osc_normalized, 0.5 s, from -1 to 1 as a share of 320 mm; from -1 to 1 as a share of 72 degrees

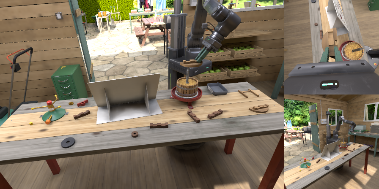R 489 -424 349, -30 -50 -81, -86 52 0, 17. Base. Camera 1101 -1125 663, -76 42 -50, 52 85 -7

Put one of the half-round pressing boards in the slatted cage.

[-0.001, -0.005, -0.002, 0.000, 0.000, 0.000, 1.00, 0.016, 0.049, 0.000]
